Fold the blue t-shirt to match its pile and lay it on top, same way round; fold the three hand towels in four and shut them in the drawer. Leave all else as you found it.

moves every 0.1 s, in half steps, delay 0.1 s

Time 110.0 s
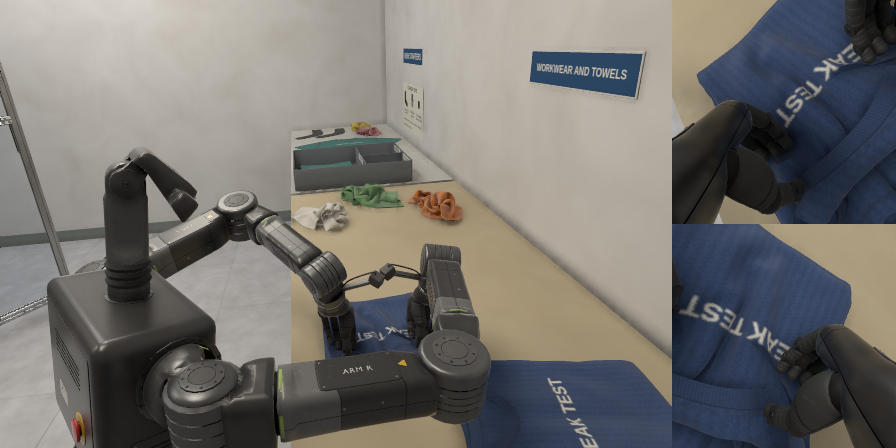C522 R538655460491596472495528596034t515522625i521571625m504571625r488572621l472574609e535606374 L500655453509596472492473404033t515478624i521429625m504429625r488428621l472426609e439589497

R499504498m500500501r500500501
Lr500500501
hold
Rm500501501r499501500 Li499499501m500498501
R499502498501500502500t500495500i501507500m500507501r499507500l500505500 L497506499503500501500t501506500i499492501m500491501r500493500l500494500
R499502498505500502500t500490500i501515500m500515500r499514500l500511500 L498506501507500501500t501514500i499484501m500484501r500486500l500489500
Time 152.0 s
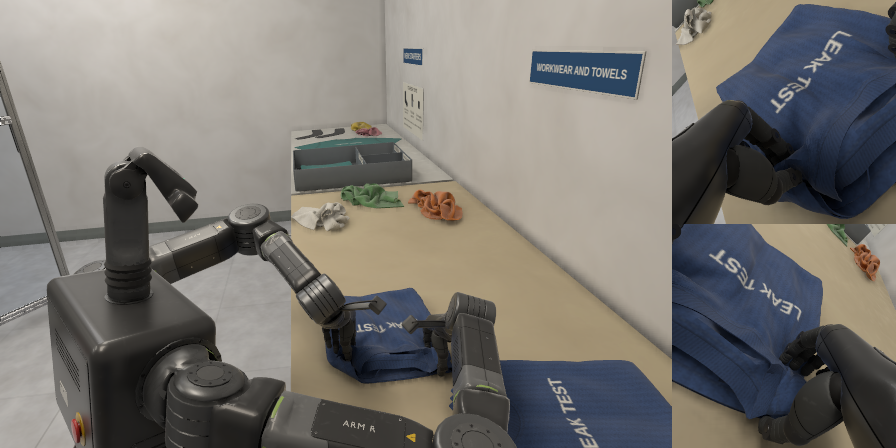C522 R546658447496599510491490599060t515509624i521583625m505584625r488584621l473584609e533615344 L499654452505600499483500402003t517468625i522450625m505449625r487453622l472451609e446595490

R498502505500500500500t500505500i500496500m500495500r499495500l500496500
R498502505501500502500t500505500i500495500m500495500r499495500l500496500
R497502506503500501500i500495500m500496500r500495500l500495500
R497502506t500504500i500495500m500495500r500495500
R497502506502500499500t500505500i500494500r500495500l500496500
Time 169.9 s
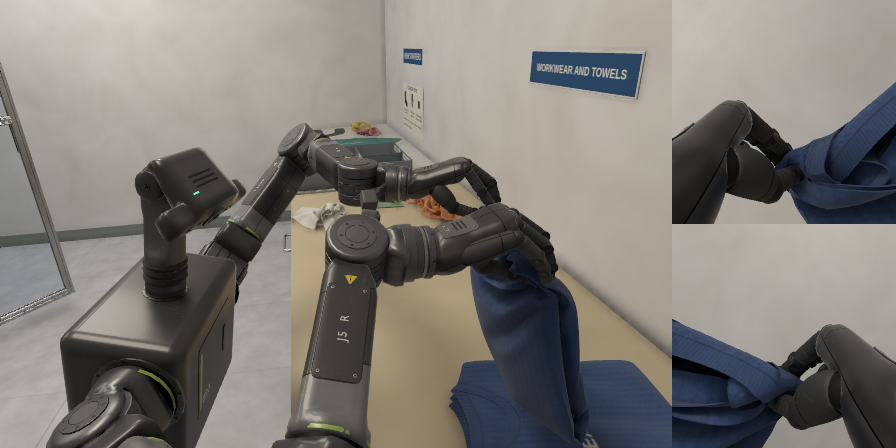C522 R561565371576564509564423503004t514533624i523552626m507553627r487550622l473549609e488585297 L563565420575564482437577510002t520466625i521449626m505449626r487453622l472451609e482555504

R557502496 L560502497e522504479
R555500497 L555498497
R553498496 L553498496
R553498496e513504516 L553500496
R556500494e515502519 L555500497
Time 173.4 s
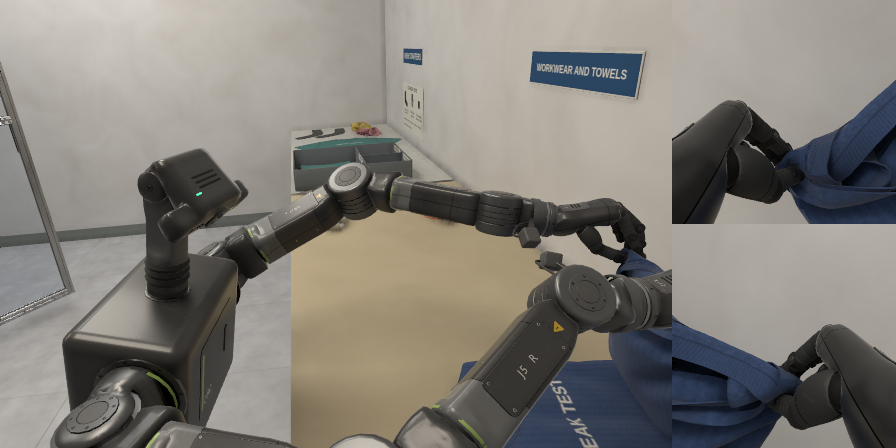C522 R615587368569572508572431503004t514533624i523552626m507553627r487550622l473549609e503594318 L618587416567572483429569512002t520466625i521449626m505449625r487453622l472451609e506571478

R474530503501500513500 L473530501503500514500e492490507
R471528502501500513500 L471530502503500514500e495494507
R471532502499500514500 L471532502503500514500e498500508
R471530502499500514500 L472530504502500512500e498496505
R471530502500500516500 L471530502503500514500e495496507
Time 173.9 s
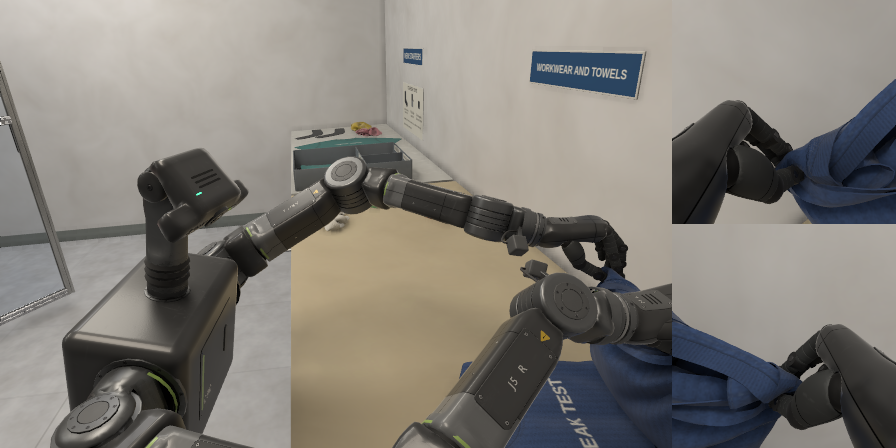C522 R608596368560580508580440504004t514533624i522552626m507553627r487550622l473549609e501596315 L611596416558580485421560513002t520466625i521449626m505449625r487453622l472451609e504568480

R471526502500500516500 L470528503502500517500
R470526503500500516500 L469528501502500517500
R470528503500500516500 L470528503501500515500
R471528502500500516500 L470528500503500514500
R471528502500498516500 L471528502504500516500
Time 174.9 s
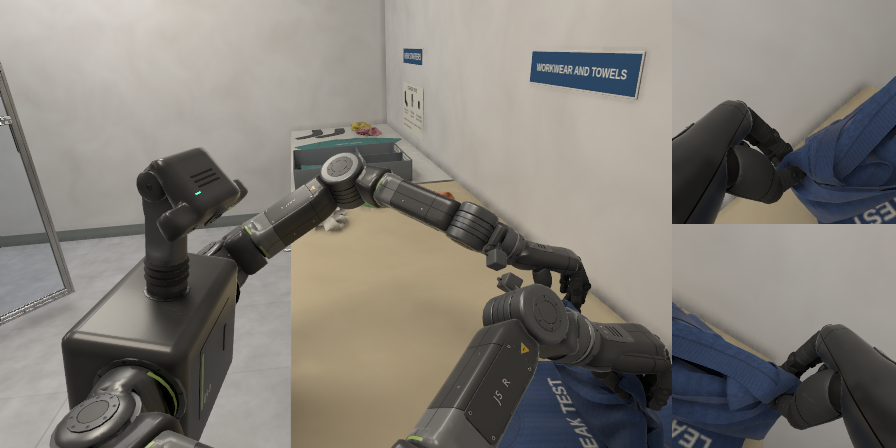C522 R593612369536593507593464504004t514533624i522552626m507553627r487550622l473549609e499597310 L596612417535593489408536515002t520467625i521449626m505450625r487453622l472451609e503567484

hold
L496498500501500502500
hold
L497496499
hold
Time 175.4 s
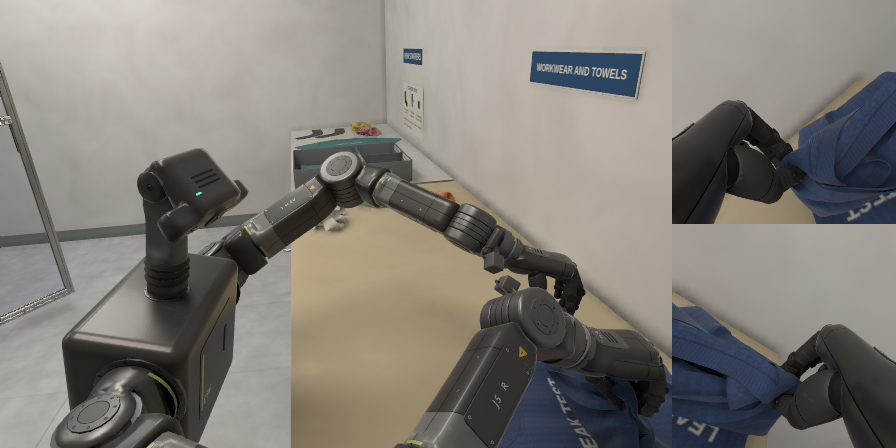C522 R593613369534594507594465504004t514533624i522552626m507553627r487550622l473549609e499597310 L595613417533594490407534515002t520467625i521449626m505450625r487453622l472451609e502567484

hold
hold
R489506501499500503500 L489506501501500502500
R480514502500500504500 L480516502500500504500
R476520502499500507500 L475520505500500504500
R476520502 L477520504500500504500
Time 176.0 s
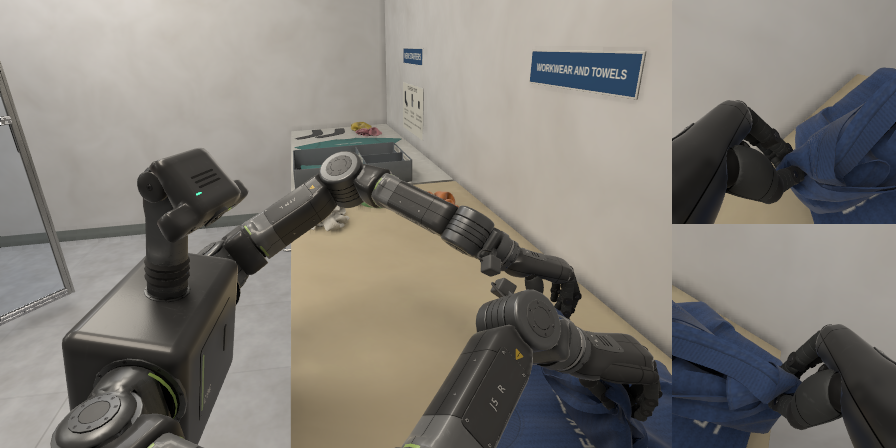C522 R590616369532595507595468504004t514533624i522552626m507553627r487550622l473549609e499598309 L592616417531595490406532515002t520467625i521449626m505450625r487453622l472451609e502567485

R476520502500500504500 L476520502500500504500
R475522500501500506500 L476520502501500506500
R478518501499500507500 L476520502501502506500
R478518501 L476520502501502506500
R476520502500500504500 L476520502500500504500
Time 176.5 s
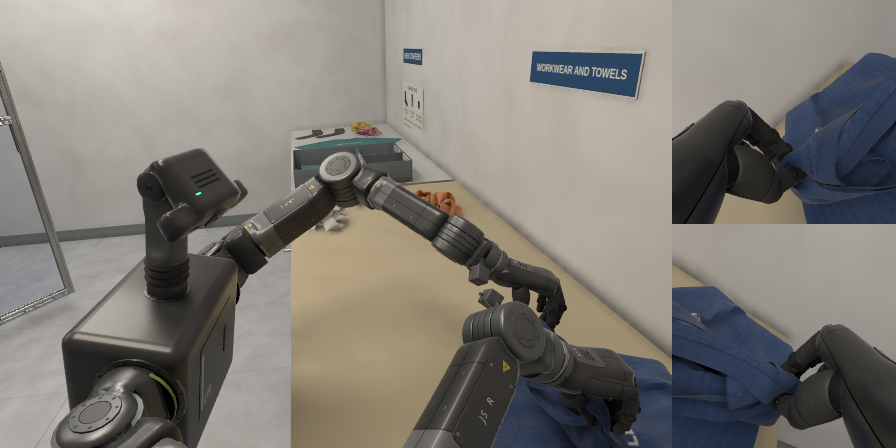C522 R584622370528596506596472504004t514533624i522552626m507553627r487549622l473549609e497601306 L587622418526596490405528516002t520467625i521449626m505450625r487453622l472451609e501568488

R475520500501500506500 L476520502500500504500e499500503
R476520502499500507500 L476520502501500506500
R476518502498500505500 L476520502501500506500
R476522502498500505500 L474520503501500506500
R476522502499500507500 L474522503501500506500
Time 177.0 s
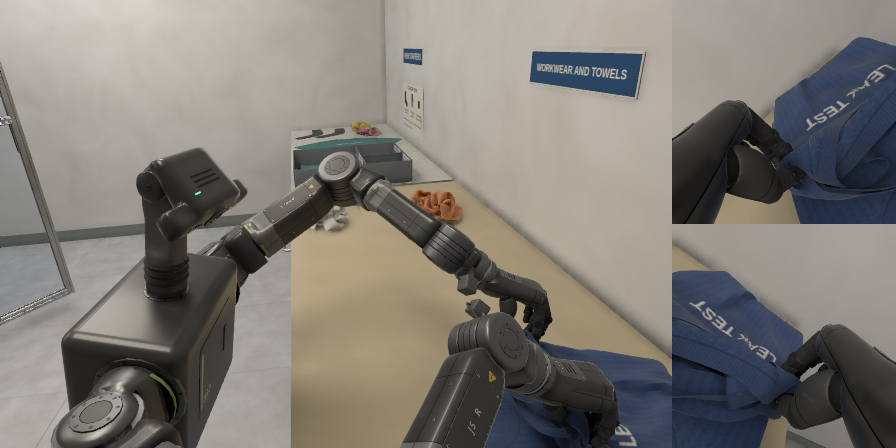C522 R578627370523597506597476504004t514533624i522552626m507553627r487549622l473549609e496603304 L581627418522597491404523516002t520467625i521449626m505450625r487453622l472451609e501568490

R474522503500500509500e496502493 L476522502502500508500
R474520503500500509500 L476522502502500508500
R474520503499500507500 L474522503502500508500
R474522503499500507500 L473520501501500506500
R473522501499500507500 L473522501501500506500e502502499
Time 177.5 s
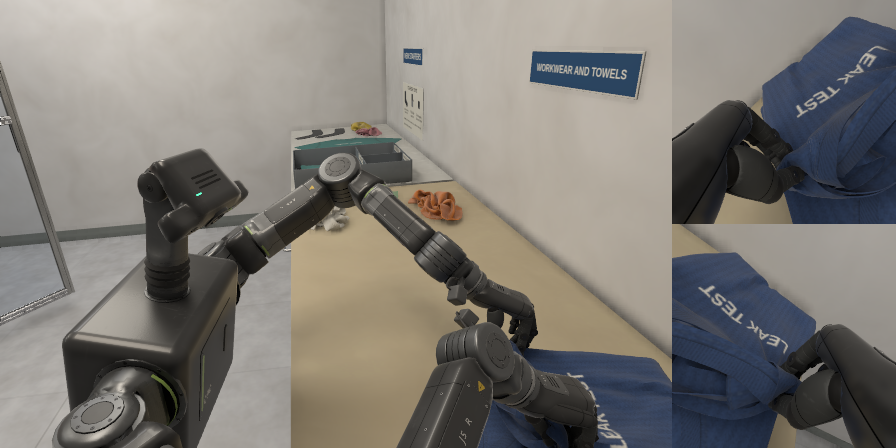C522 R572634370517598506598483504004t514533624i522552626m507553627r487549622l473549609e495604302 L575634419516598492403517516002t520467625i521449626m505450625r487453622l472451609e501569491

R478520501499500507500 L476520502501500506500e502502499
R485512501 L485512501501500506500e502502499
Le502502499
R497498499501500502500
hold
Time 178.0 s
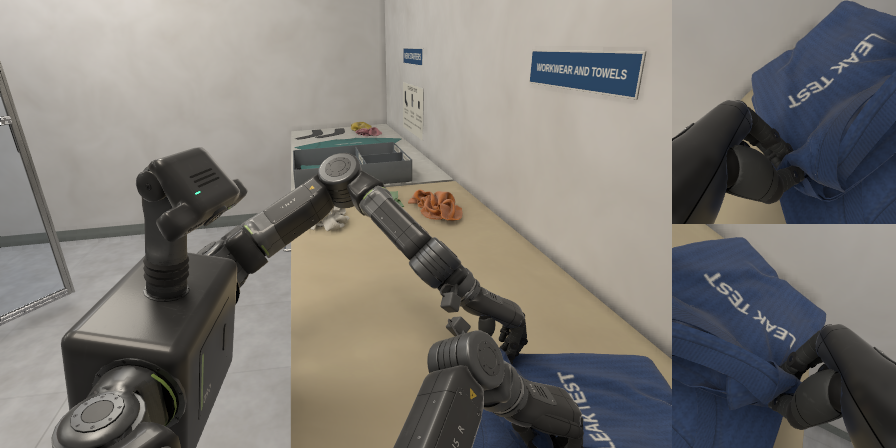C522 R569637370514599506599486504004t514533624i522552626m507552627r487549622l473549609e494605301 L572637419512599493402513516002t520467625i521449626m505450625r487453622l472451609e501569491

hold
hold
R496504502499500507500 L496504502501500506500
R496510500500500512500 L494510501502498512500
R496514500500502516500 L494514501501498515500
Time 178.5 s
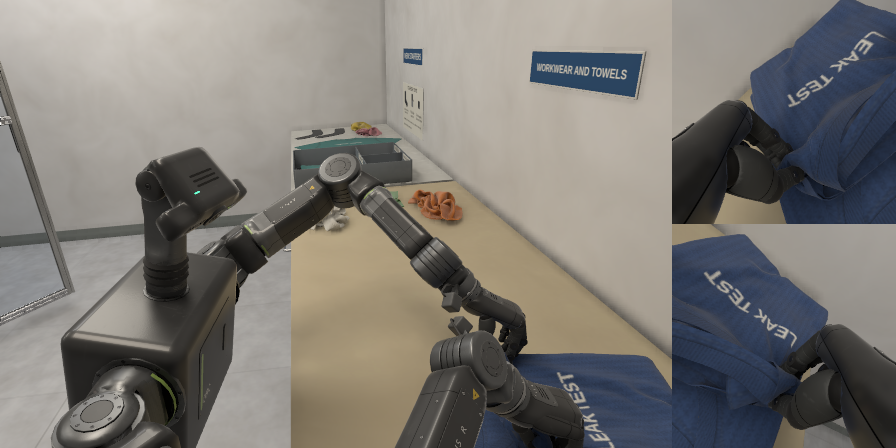C522 R569638370509599506599490504004t514533624i522552626m507552627r487549622l473549609e494605302 L571638419508599494402509516002t520467625i521449626m505450625r487453622l472451609e501570490

R494514501500502516500 L496514500501498515500
R494514501498502517500 L496516500502498517500
R494514501500500516500 L494514501502498517500
R496510500500500512500t505538482
Rr500498500 L496504500
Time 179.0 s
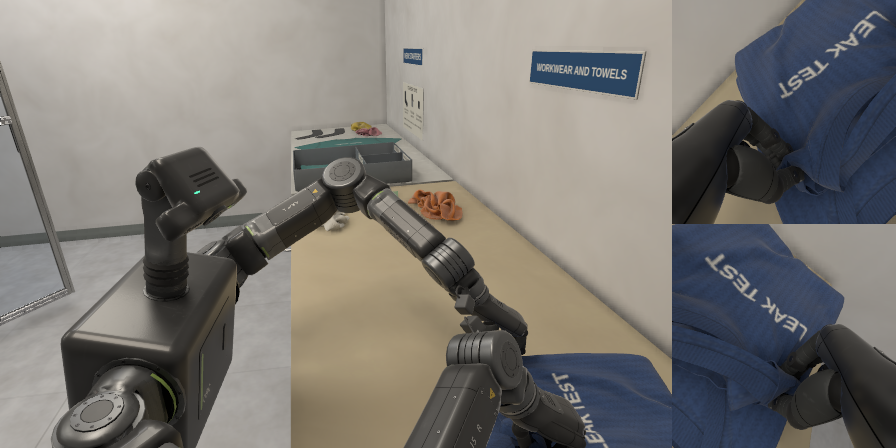C522 R567641370497600506600503503004t514533625i522552626m507552627r487549622l473549609e496605305 L570641419496600495401497514002t520467625i521449626m505450625r487453622l472451609e503571488

hold
hold
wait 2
R491504500500504500500t505538483 L490502503501498502500e498494496
R484504500500506500500t503524492i498491496m498497497r499510502l497509502 L486504503501496502500t498477492i499509496m499497500r498489503l497491502
R484504500499506503500t501491502i500522503m498524502r498528504l494528503 L483502502t495510502i501478503m499471504r497466504l495470502
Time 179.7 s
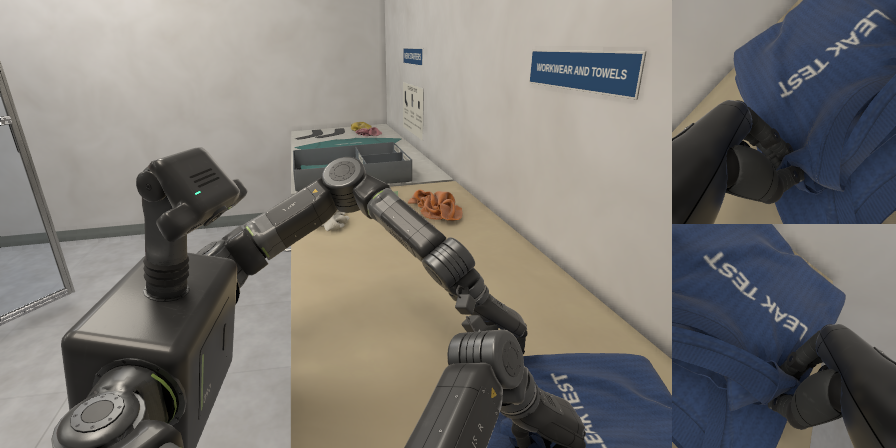C522 R566641370497600505600503501005t514532625i522552626m507553627r487550623l472551610e496605304 L569641419496600495401496513003t520466625i521448626m504449625r487450623l472449610e503570488

R486502499t501464501i501540502m498544500r499547500l498543498 L485502501501498502500t496534501i500461501m499453501r500456501l498456497
R488502500t501458499i499545498m498540499r500542497l501536494 L489502501t497545499i500458499m500460499r500463498l502462494
R493502499501500502500t501467497i497538494m498532497r504529494 L494502501501500502500i499464495m501471496r503480497
R497504499t500487498i496526492m498524495r503512496l504508496 L496504502t499514497i499472492m501479495r502488497l503491496
R495500498t500497499i498519492m498518495r501503499l502507497 L495502503i499480493m501485496l502496498
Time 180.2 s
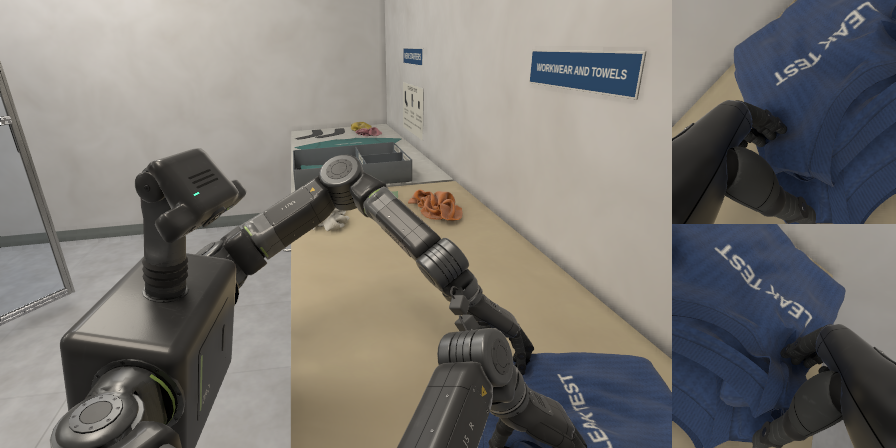C522 R564642371495600505600505500091t515493624i520598626m504598625r487602621l471592608e496605304 L567642419495600495401495512091t515507624i521401626m504401625r487403623l471403606e502570488

R493498499i499513494r500499501 L492500502t500499500m500490497
R492498498i500507496m500506498l499507497 L490496503i500496498m500496499l500498499
R491498500i501503497m500501500 L492496502i500502501m500500501
R491498500i502500498m501497501 L492496502i500505502m500502502
R491496500i502492502m501495502r499499500 L491498500i501510504m499504502
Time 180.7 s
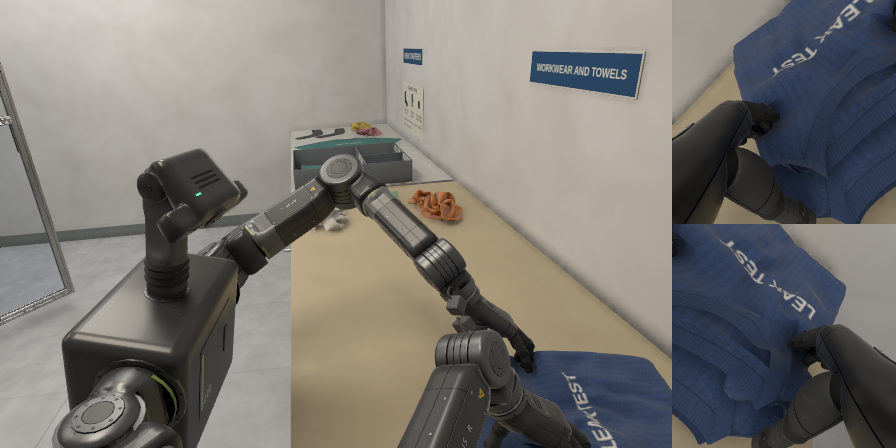C522 R562642370495600505600505500096t515492624i520611621m503612622r488602622l472601604e495606303 L565642420495600496401495512096t515507624i520388621m505390623r488398622l472399604e502569489

R491496500i501491504m501493503 L489498501i501510504m499506502
R491498500m500493503 L489498501i501508503m499507502
R491498500i500496502m500493502 L491498500i500506502m500507502
R491498500m500494502 L491500500i500505501m500506501
R491498500i500498501m500494501 L491500500i500504501
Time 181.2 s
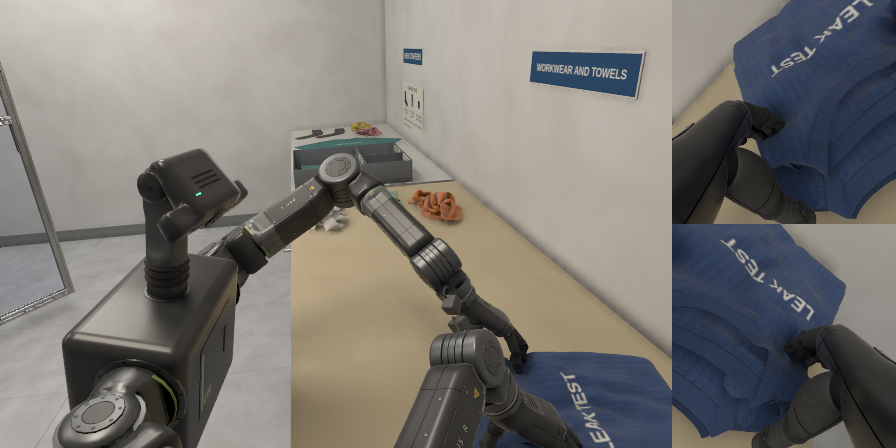C522 R561642370495600505600505500096t515492624i521602625m504604625r487601622l472601604e495605302 L564642420495600496401496512094t515507624i521399625m504397625r488398622l472399604e501569490

R491500500e500494500 L489500501m500504501
R491500500m500495500 L489498501i500502501m500503501
R489498501 L490498503
R489498501 L492498502
R491498500m501498501 L491500500i500501500
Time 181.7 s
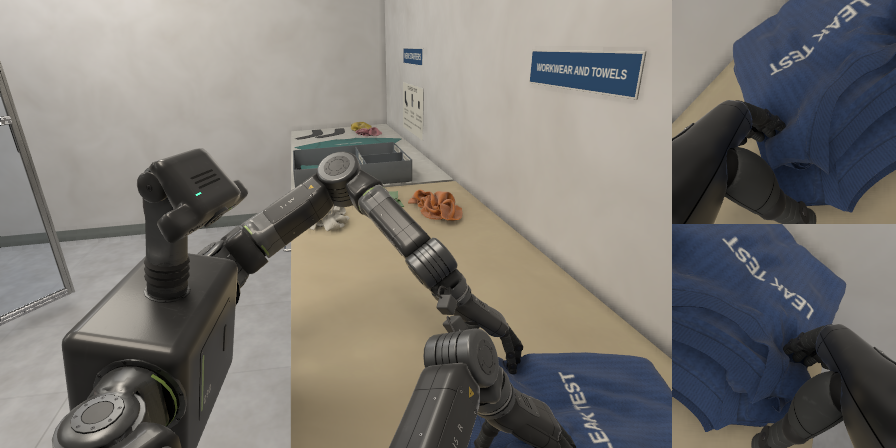C522 R559641370495600505600505500094t515492624i521601625m504600625r487601622l472601604e494605301 L562641420495600496401496512092t515507624i521400626m504399626r488398622l472399604e500568491

R491498500 L491500500
R491498500i501499500m500499501 L489498501
R491498500 L490498503
R491500500 L490498503i500500501m500501499
R489500501m500498500 L491500500
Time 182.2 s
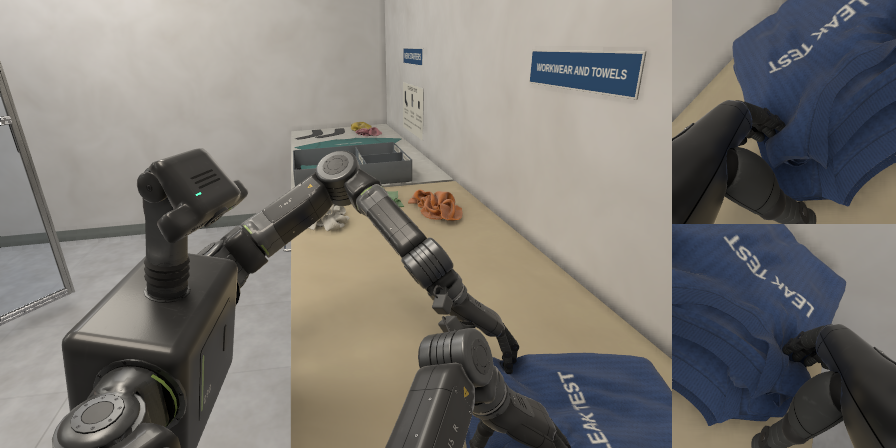C522 R557641370495600506600505500094t515492624i522601625m504601626r487601622l472601604e494605300 L560641421495600495401496512093t515507624i521399626m504400626r488398622l472399604e500568492

R491498500 L491500500
R491498500 L491498500
R491498500i499500500 L492498502
R491498500 L491498500
R491498500m500498499 L491498500
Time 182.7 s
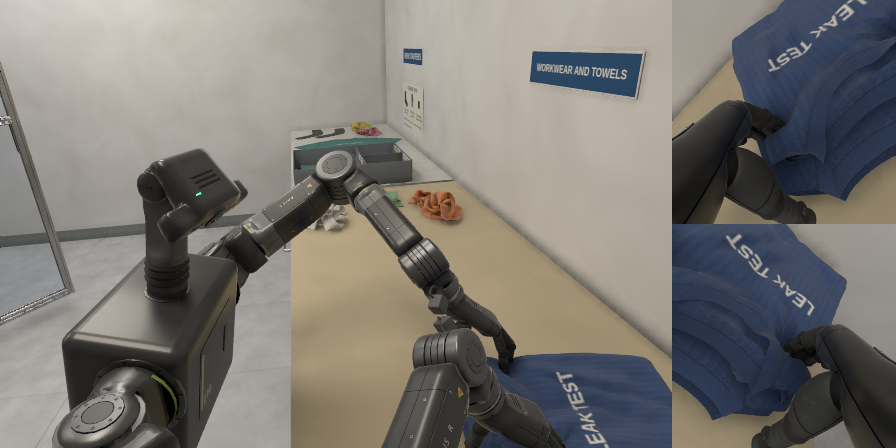C522 R555641370495600505600505500094t515492624i521601625m504601626r487601622l472601604e493605300 L558641421495600496401496512093t515507624i521399625m504399625r488398622l472399604e499568493

R491498500 L491498500m500501501
hold
Lm500501501
Ri500499501
hold
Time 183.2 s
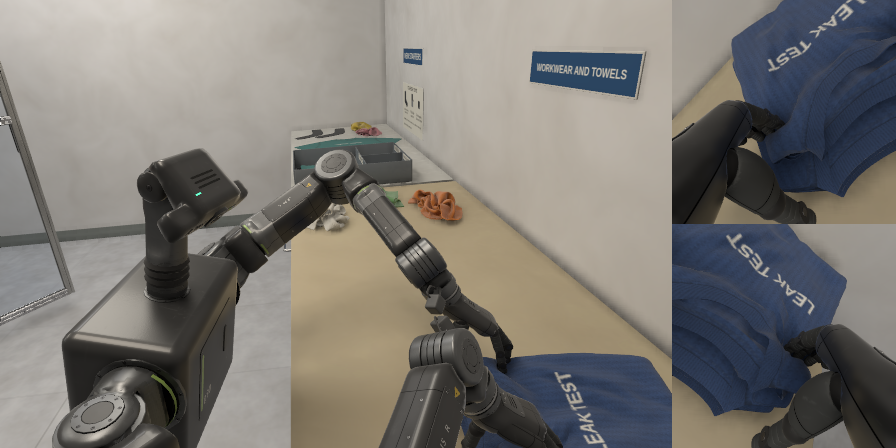C522 R555641370495600506600505500094t515492624i521602625m504601625r487602622l472601604e493605299 L557641421495600496401496512093t515507624i521399626m504399626r488398622l472399604e499568493

Rm500498501
hold
Rm499498501
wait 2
R498486501m500499500 L498486501m500501500e496490497
R498474501 L498472501
R497464499i501499499 L498464501
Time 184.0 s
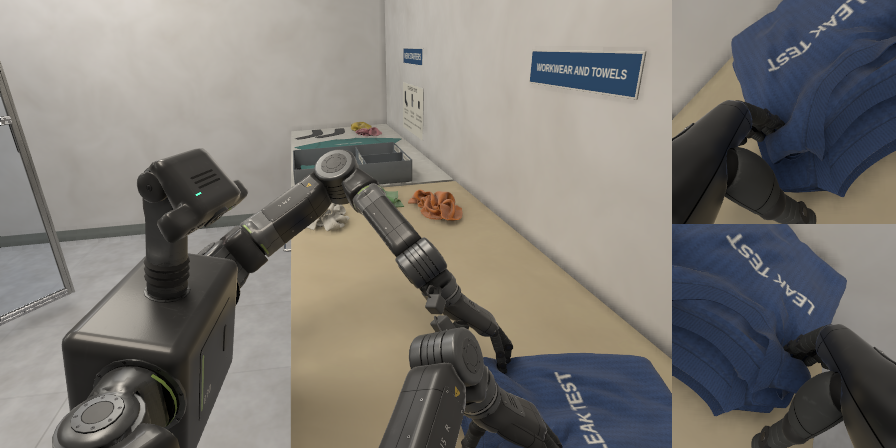C522 R555640370495600505600505500094t515492624i521601626m504600625r487601622l472601604e493603300 L558640421495600496401495512093t515507624i521399626m504399626r488398622l472399604e498566493

R497466499i500500499m500501500 L496466500
R500464500i500501499 L498464501i500499499m500499499
R500464500 L499462503
R499456494499496498500 L503456514502504499500i500499500m500499500
R499448485496492497500 L505448527501510497500
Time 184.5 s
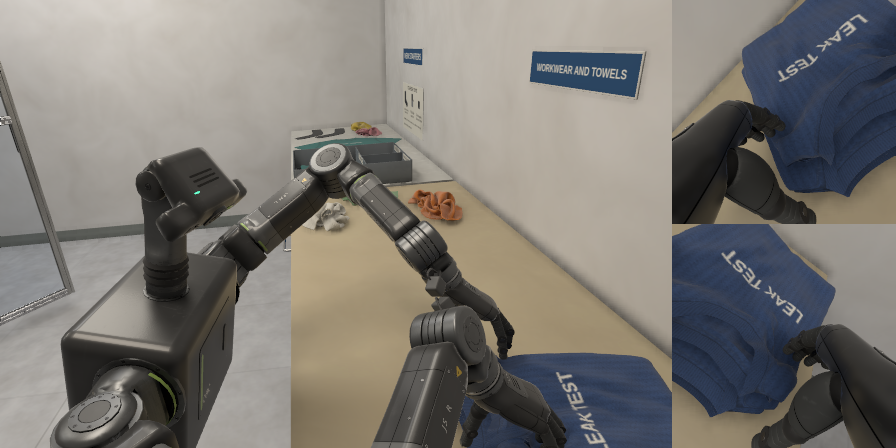C522 R555631370495600505600505500094t515492624i521601625m504601625r487601622l472601604e493600300 L557631421495600496401495512093t515507624i521399625m504399625r488398622l472399604e496563494

R500442479495492496500 L508444535503514496500e477492529
R500442479495492496500e491472491 L509442536503514496500e477492529
R500444479497492495500 L509444536504514495500e479494525
R500444479497490495500 L509442536502514495500e480498527
R500446479496490497500 L509444536503514496500
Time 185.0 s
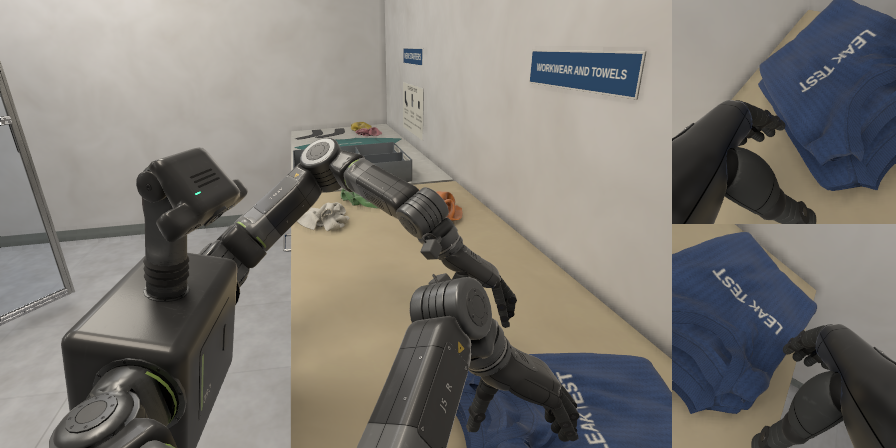C522 R555618365498600502600501507094t515492624i521601625m504601625r487601622l472601604e491593298 L560618430498600499403498524093t515507624i521399626m504398625r488398622l472399604e490562502

R501446481496492497500 L509448534503512496500
R500464488 L504466520503508496500
R499484494499498498500
R497498499
hold
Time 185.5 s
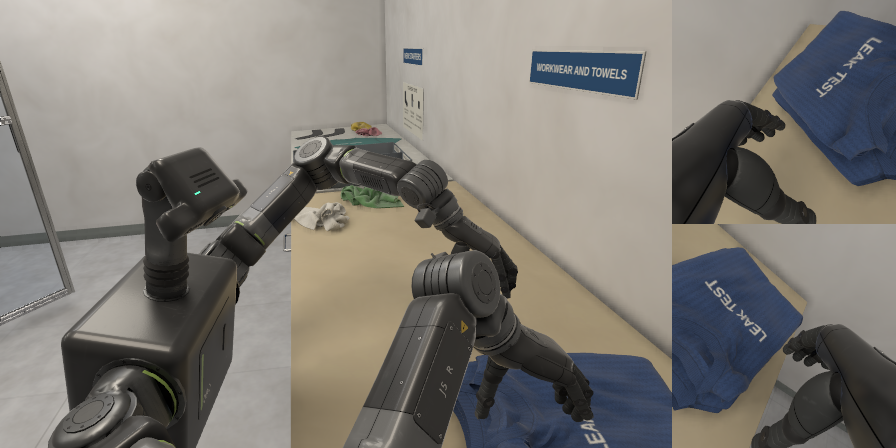C522 R556609362500600500599500512094t515492624i521601625m504601625r487601622l472601604e490590298 L562609435500600500405500531093t515507624i521399626m504398625r488398622l472399604e488562505

L498498501
hold
R499500503 L502500499
R511510508500502500500 L518510483498498501500
R526520513503502501500 L537520468498496501500
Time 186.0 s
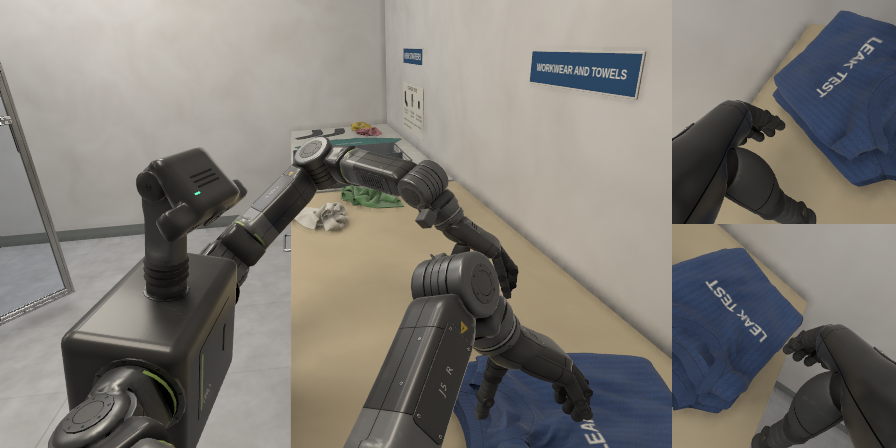C522 R556610362500600500599500512094t515492624i521601625m504601625r487601622l472601604e491591298 L563610434500600500405500530093t515507624i521399626m504398625r488398622l472399604e489562503

R534526516503502501500 L550526459498496501500
R535526517503504501500 L552526458498496501500
R533526518504504498500 L550526459497494499500e538512445
R530526518 L549524460497494499500e535514444
R530524518504502498500 L551526460497494499500e536520441
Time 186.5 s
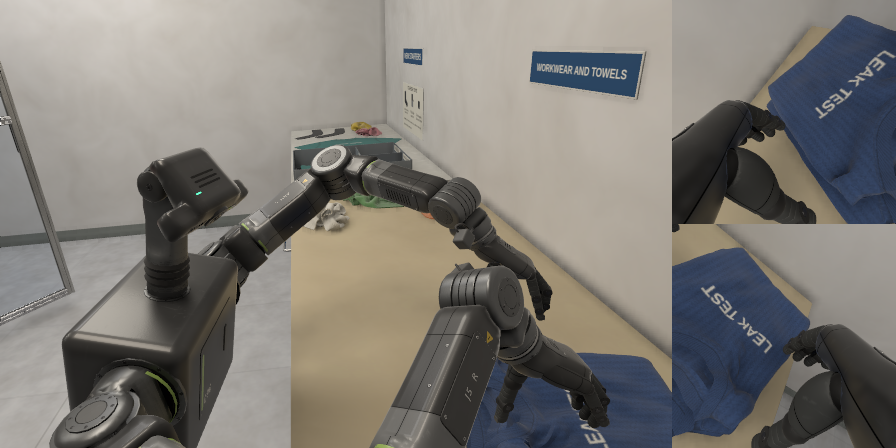C522 R565617367500600503600500510094t515492624i521601625m504601625r487601622l472601604e495594304 L577617424499600498403499526093t515507624i521399626m504398625r488398622l472399604e499565490

R533526518503504501500 L551526460496496500500e535524442
R535526517503504501500 L551526460497496499500e535530440
R533524518502502499500 L551524460497494499500e534536438
R531526519504502498500 L550526459497494499500e532540434
R530526518 L549526460497494499500e529538427
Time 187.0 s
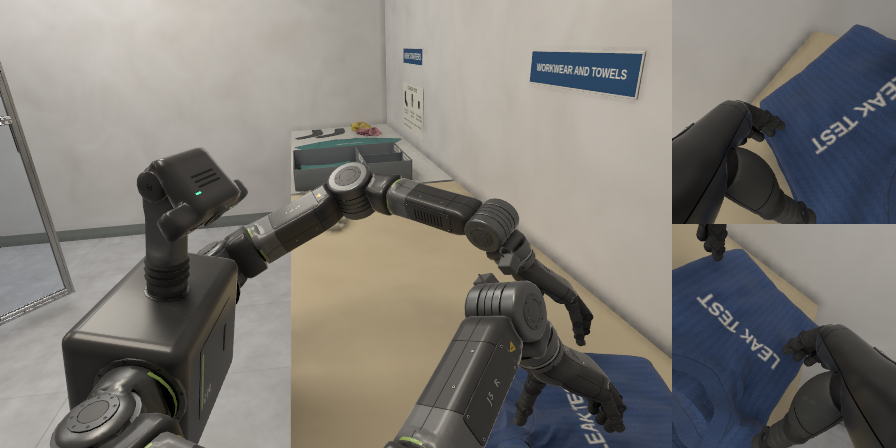C522 R574624372499600505600500507094t515492624i521601625m504601625r487601622l472601604e499597310 L590624414498600495402499522093t515507624i521399626m504398625r488398622l472399604e508573474

R530526518504504500500 L549526460497496499500
R529526516 L548526462497496499500
R520524512 L530526476
R506526506 L510526492499498498500
R496526502 L496524502
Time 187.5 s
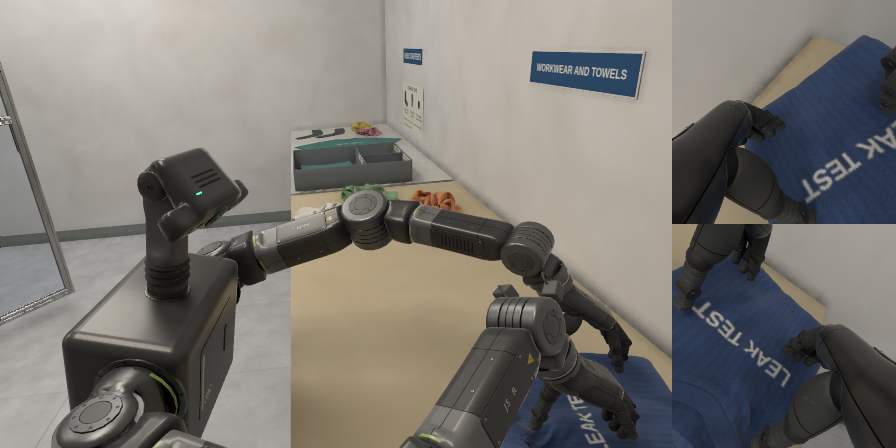C522 R581632375499600507600500505094t515492624i521601625m504601625r487601622l472601604e502601315 L600632406498600494402499519093t515507624i521399626m504398625r488398622l472399604e512582461

R496526502 L495526503
R498526501 L496528502
R498528501 L498530501
R498528501e499510498 L498528501
R498524501 L496524502
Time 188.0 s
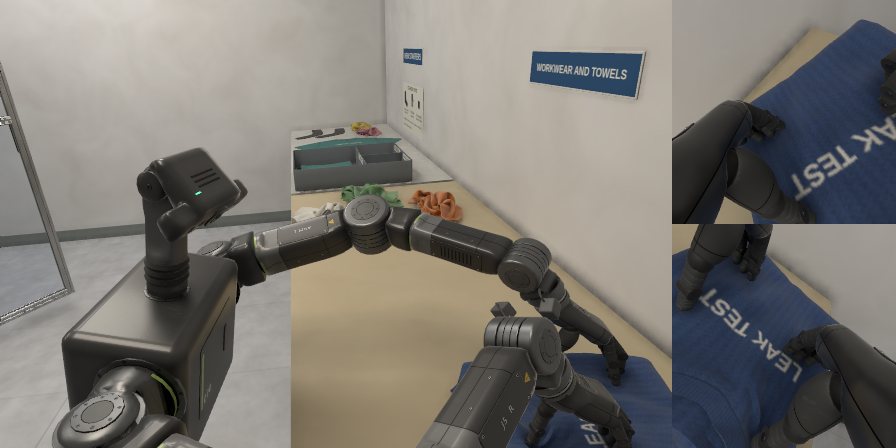C522 R581639375499600507600500505094t515492624i521601625m504601625r487601622l472601604e501605314 L600639406498600493402500519093t515507624i521399626m504399625r488398622l472399604e513585462

R495514503 L494514506
R494506506 L493506508
R494500506 L492502511
R492500507m501500500 L492502511i500500499m500501500r499501500
R492500507 L491500512t500501500
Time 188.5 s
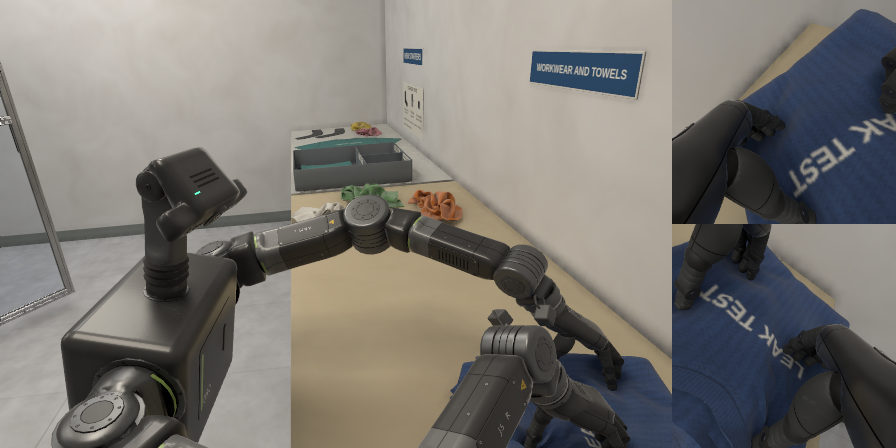C522 R580641376500600507600500505094t515492624i521601625m504602625r487602622l472601604e501605313 L599641407499600493402500519093t515507624i521399626m504398625r488398621l472399604e513585465

R493498508t500501501 L491500512e496494509
R491498509 L492500514e497492506
R491498509m500499500 L492500514
R492498507 L491500512t499500500i500501501m499502500
R492498507 L491500512
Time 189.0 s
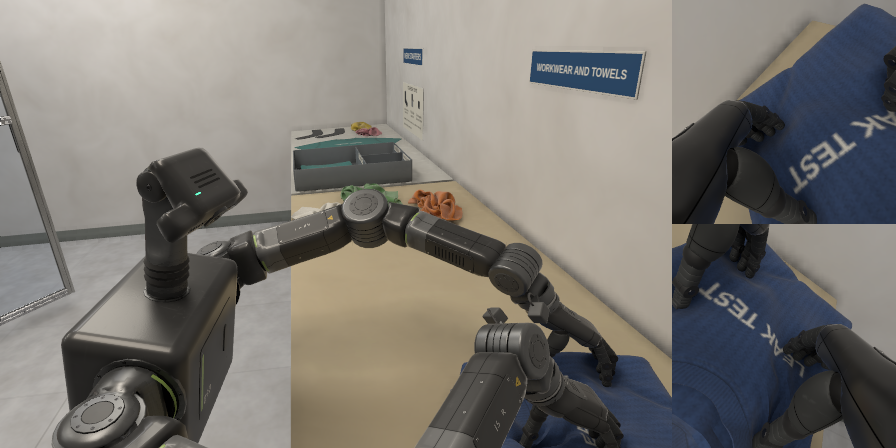C522 R578641377500600507600500505093t515494625i521601625m504602625r487602622l472601604e501605314 L598641410499600493402500519094t515508624i521398625m504398625r488398621l472399604e512583467

R493498508t501499499m500499500 L491500512r499502501
R493498508 L490500515m500502500
R493500508t501498499 L490500515
R492498507t501498500 L492498514m500502501
R494488506t501498500 L494488510m499502501
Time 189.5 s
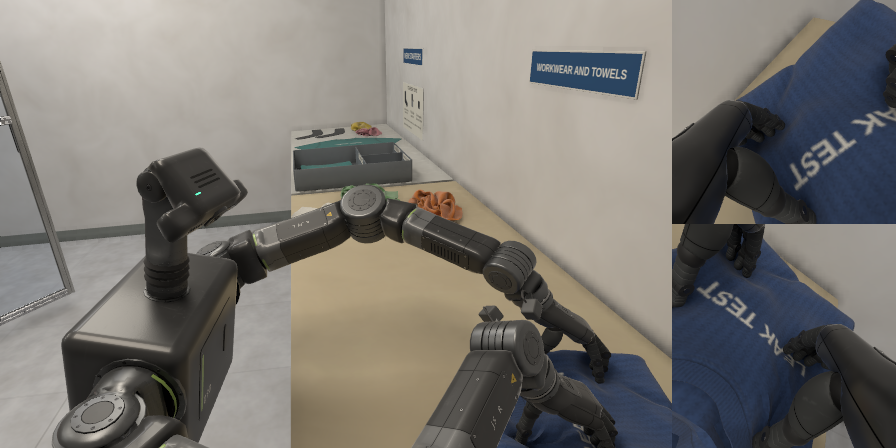C522 R577641379500600507600500505093t515493624i521601625m504601625r487602622l472601604e501605314 L596641412499600493402500519094t515507624i521399625m504398625r487398622l472399604e512582471

R495474503 L495478507
R496468502m501499501 L496470505i500501500r500501500
R496466502 L495468503
R496468500t499500500m500501500 L496466502m500499500r501499499
R497468499t499501500m499500499 L496466502i500499500
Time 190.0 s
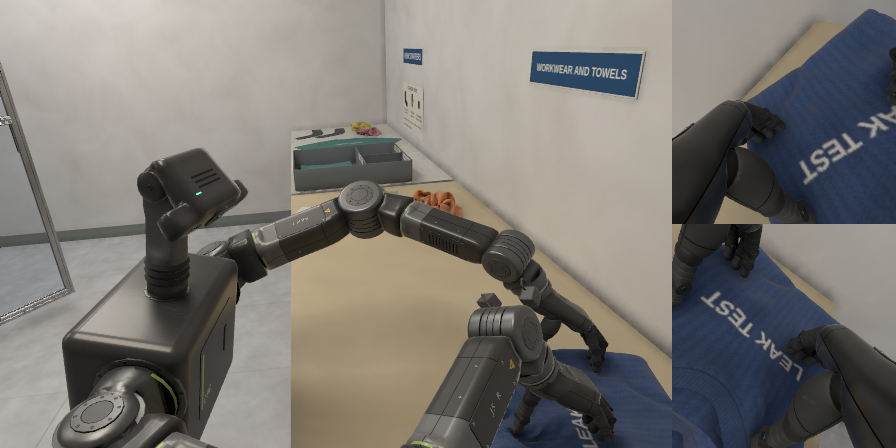C522 R576635379500600507600500505094t516492624i521601625m505601626r487602622l472601604e502602314 L595635413499600494402500519092t515508624i521400625m503400626r487399622l472399604e511579472

R497468499 L496466502
R496466500 L493468504
R485466494 L480468518500502500500
R475466488497498499500e491480484 L465466533502506499500
R468466483e488478479 L458466544502508499500e475470555
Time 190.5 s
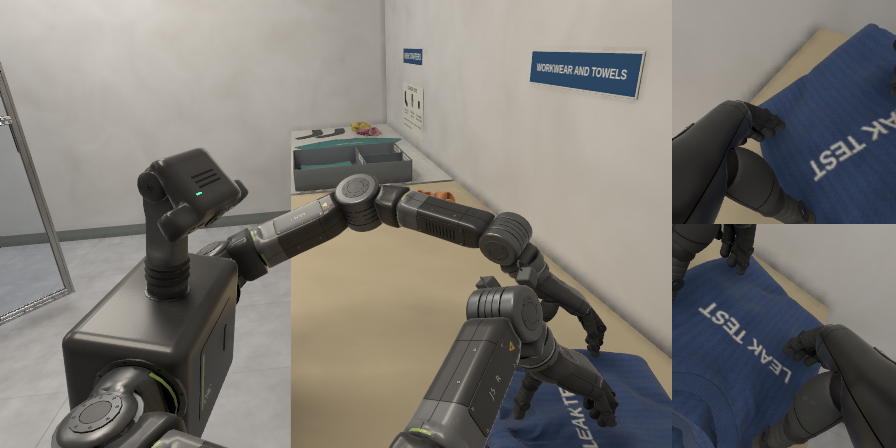C522 R574627378500600507600500506093t515493624i521601625m504601625r487602622l472601604e501598313 L592627416499600494402500521094t515508624i521399625m503399626r488398621l472399604e508575477

R466466484496496500500 L455466543502508499500
R468466483 L457466542502506499500
R470468482498498501500 L459466541504506500500
R471468484497498499500 L460466543504508500500
R468466483497496499500 L457466542503508501500
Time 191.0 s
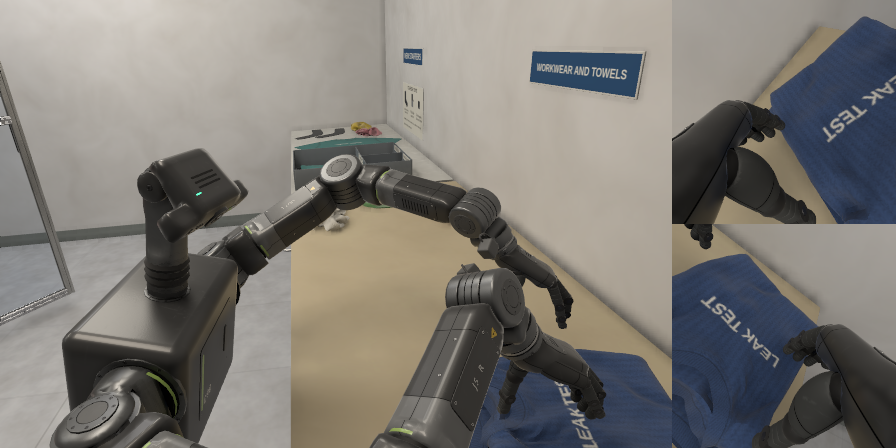C522 R567619373500600504600500508093t515493624i521601625m504601625r487602622l472601604e498594308 L582619427500600497404500527094t515508624i521399625m503399626r488398621l472399604e501568490

R466466484497496499500 L455466543503508501500
R468466483496496502500 L455466543503506501500
R471466484 L457466542502506499500e468486541
R469466485497498499500 L459468541502508499500
R468466483497498499500 L458468539503508501500
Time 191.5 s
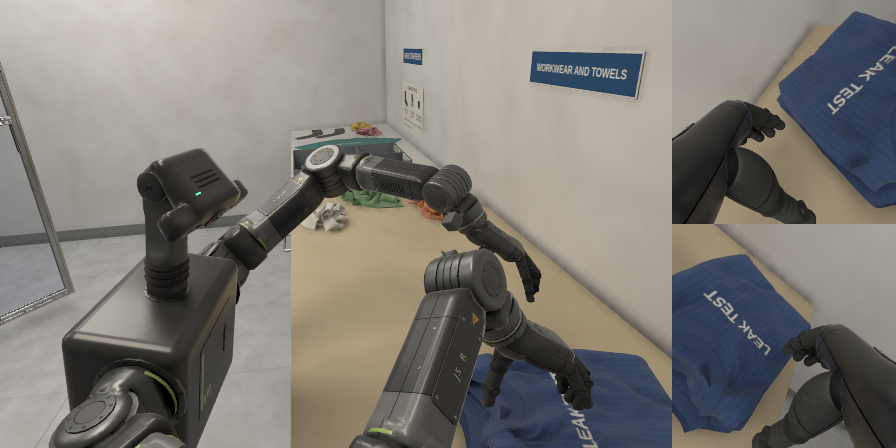C522 R559611369500600502599500511093t515493624i521601625m504601625r487602622l472601604e494591303 L571611438500600498406501533094t515508624i521399625m503399626r488398621l472399604e492565503

R471468484496498500500 L459470538503506501500
R481480490498498501500 L473476526503504501500
hold
hold
hold
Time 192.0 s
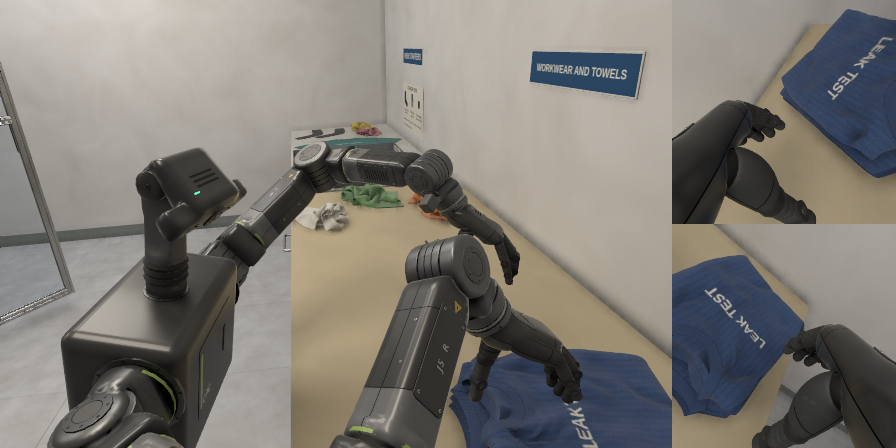C522 R555607367500600500599500512093t515493624i521601625m504601625r487602622l472601604e492589301 L566607444500600500407500536094t515508624i521399625m503399626r488398621l472399604e487565508

hold
B499503500
B497512500
B495525500
B492538500
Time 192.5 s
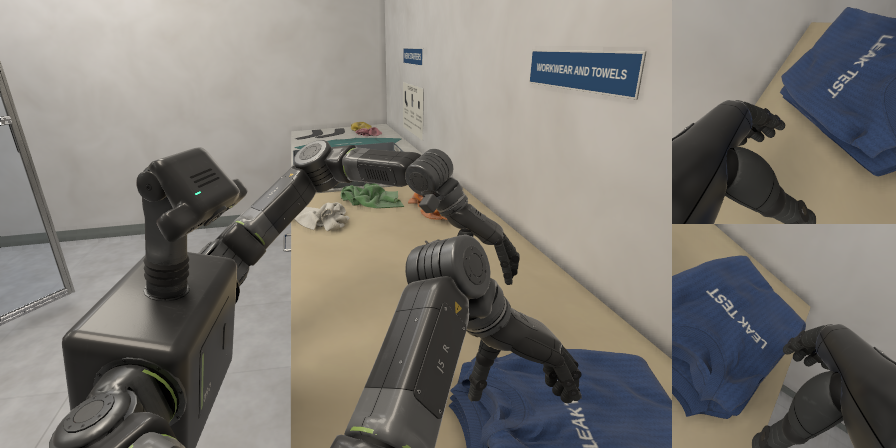C522 R554607370500600501599500512093t515493624i521601625m504601625r487602622l472601604e492589306 L565607447499600501407499536094t515508624i521399625m503399626r488398621l472399604e487565513

B489549500
B487558500
B487562500
B486564500
B486562500
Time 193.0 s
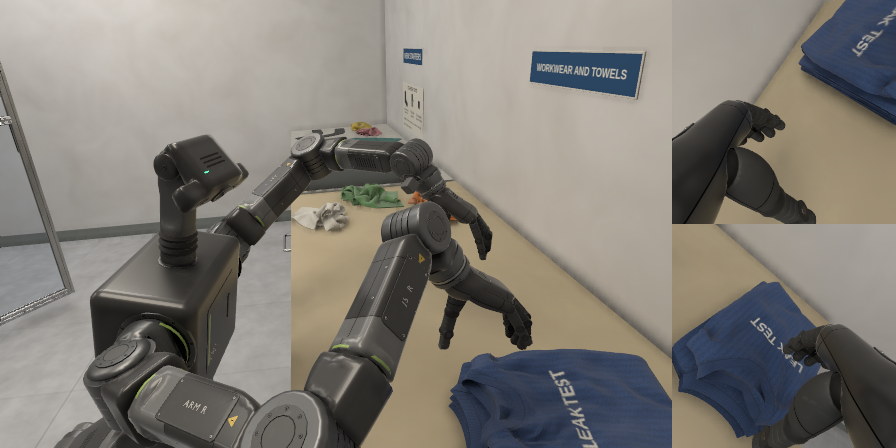C522 R550607401500600500599500512093t515493624i521601625m504601625r487602622l472601604e487589335 L560607477500600500407500536094t515508624i521399625m503399626r488398621l472399604e482565542

B487558500
B490549501
B492539501
B494527500
B497513499
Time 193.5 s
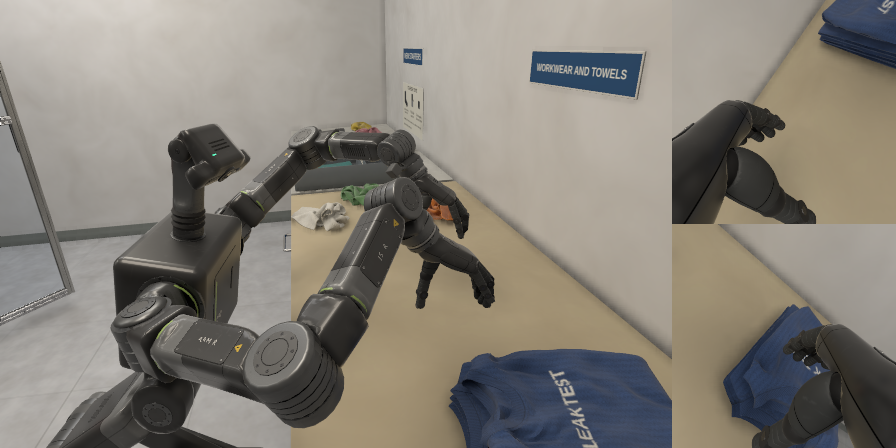C522 R546607424500600500599500512093t515493624i521601625m504601625r487602622l472601604e484589356 L557607501499600500407500536094t515508624i521399625m503399626r488398621l472399604e479565563

hold
hold
hold
hold
hold
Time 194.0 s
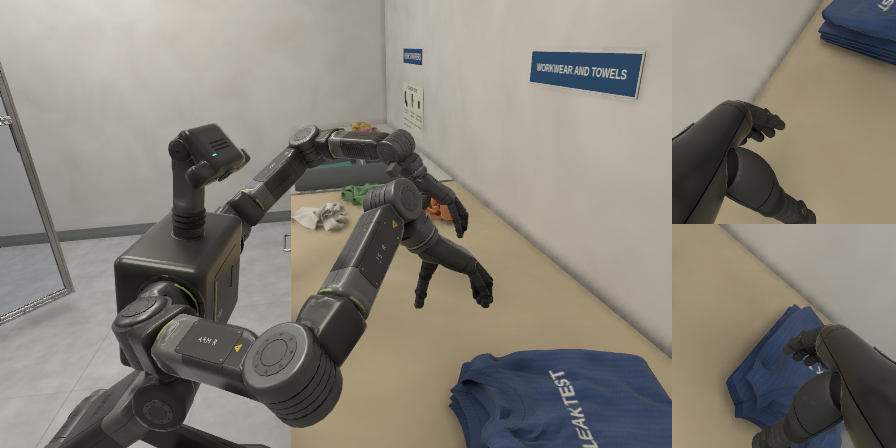C522 R546607424500600500599500512093t515493624i521601625m504601625r487602622l472601604e483589359 L557607501499600500407499536094t515508624i521399625m503399626r488398621l472399604e478565566

R496496502 L496498502
hold
hold
B500501500
B500505501
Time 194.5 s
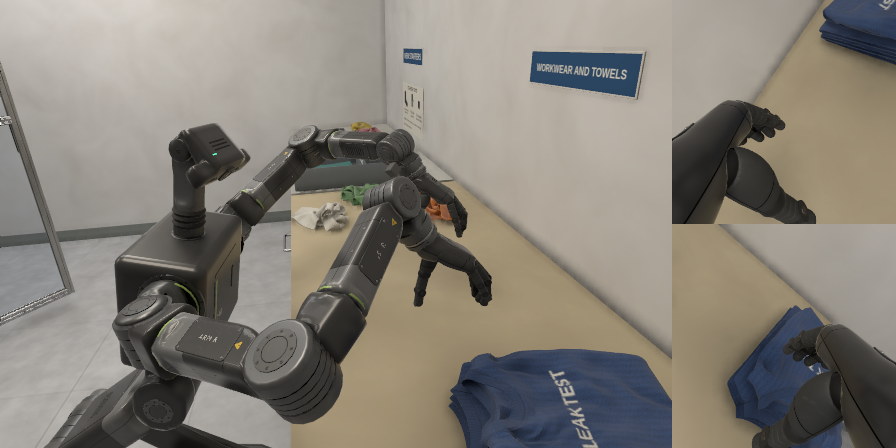C522 R546607425500600500599500512093t515493624i521601625m504601625r487602622l472601604e483589359 L557607501499600500407500536094t515508624i521399625m503399626r488398621l472399604e478565566

B499512504
B498521506
L498498508 B497528508
B497535509
B496542512
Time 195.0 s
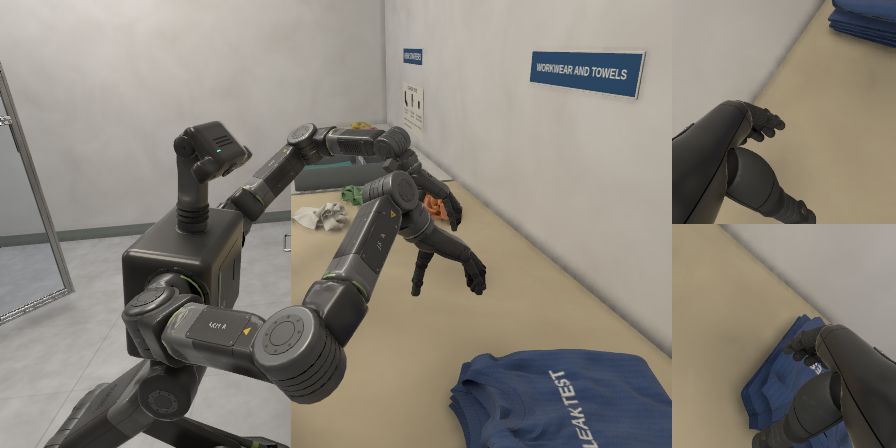C522 R546607439500600500599500514093t515493624i521601625m504601625r487602622l472601604e485589372 L555607516499600500406499534094t515508624i521399625m503399626r488398621l472399604e475565579

B495549513
B494554515
B494558516
B494563517
B494566518
